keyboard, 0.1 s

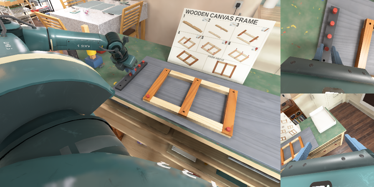R 487 49 -128, 57 65 51, 63 6 -78, 110. L -52 420 573, 24 89 39, 86 -1 -50, 26. Base. Head 51 46. Camera 1336, 0 72 70, 100 0 0

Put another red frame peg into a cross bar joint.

L> f3
